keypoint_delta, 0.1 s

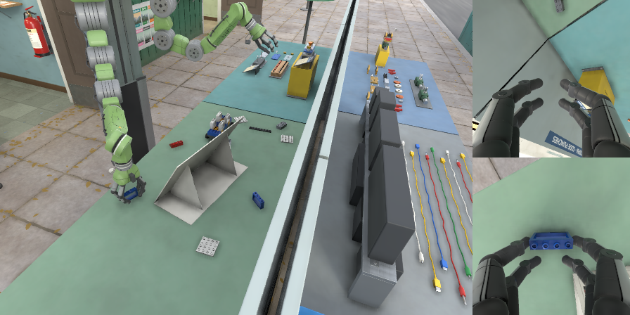R -380 847 830, 0 100 0, 66 0 75, 62, tips 18 -39 147, 18 39 147, -18 26 147, -18 -26 147. L 212 484 1598, 74 67 -4, -38 47 80, 26, tips 19 21 146, 18 -21 146, -18 -21 147, -18 21 146. Base. Camera 880, 3 61 79, 100 -5 0

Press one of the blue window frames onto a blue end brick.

R500500500513499514487499484t500535488i500454482m500464482r500535482 L500500500502498496498502504i500500500m500500500r500500500 B500500500
